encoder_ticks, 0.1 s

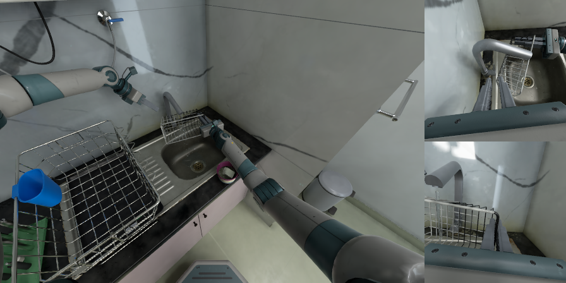R joints 40 -3 -33 53 -51 4 69, 897 75 971, 86 51 0, 51 -86 1, 5. L joints 97 45 -109 73 111 -45 -21, 822 303 1075, 43 -38 -81, -66 -75 0, 18. Torso joints 805. Base. Head 0 46. Camera 138 2 1531, 69 0 -72, 0 -100 0
2506,2019,1673,2646,1467,2089,2838,5,3154,2559,812,2883,3310,1541,1810,18,805,0,0,2048,2047,2570

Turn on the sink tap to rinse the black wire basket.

2505,2028,1679,2649,1472,2095,2841,0,3154,2560,812,2883,3309,1541,1811,18,806,0,0,2048,2046,2570
